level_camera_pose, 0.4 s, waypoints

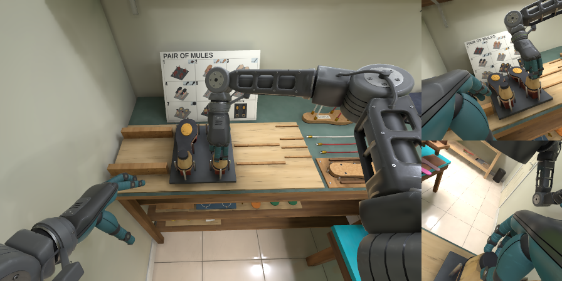R 35 506 370, 0 100 -3, -8 -3 -100, 23, tips 15 28 124, 24 64 125, 3 66 125, -10 43 56. L -166 416 152, 37 91 18, 2 18 -98, 96, tips 15 12 123, 21 -106 124, 4 -106 125, -13 -107 122. Head -46 50. Camera 1523, 0 77 64, 100 0 0
R509626342500600497492497400023t500500500i500500500m500500500r500500500 L459604288537591518502518402096t500500500i500500500m500500500r500500500 E500500

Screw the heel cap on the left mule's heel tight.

R509626343500600497485496401008t511541479i497480492m503479490 E501500
